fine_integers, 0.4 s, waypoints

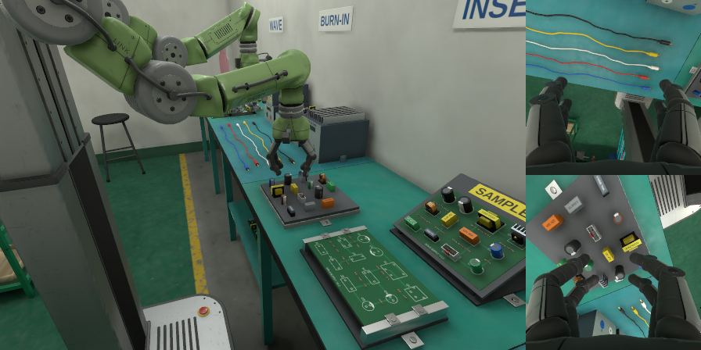R 436 -34 894, 4 7 -100, -88 48 0, 56, tips 18 -41 147, 18 31 147, -18 31 147, -18 -31 147. L 429 349 1016, -1 0 -100, 18 -98 0, 126, tips 18 74 147, 18 -74 147, -18 -74 147, -18 74 147. Base. Camera 165 -694 1227, 25 86 -44, 96 -29 -3
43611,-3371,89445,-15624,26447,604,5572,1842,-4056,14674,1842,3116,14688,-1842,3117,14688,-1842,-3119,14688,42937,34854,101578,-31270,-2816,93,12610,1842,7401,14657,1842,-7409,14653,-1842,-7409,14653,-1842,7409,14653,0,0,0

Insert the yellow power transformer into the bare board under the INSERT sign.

40332,-2382,88403,-20038,21976,2123,3534,1842,-3055,14628,1842,2284,14537,-1842,2284,14538,-1842,-2284,14537,42955,34873,101564,-31256,-2815,91,12610,1842,7401,14657,1842,-7410,14652,-1842,-7410,14652,-1842,7409,14653,0,6,1
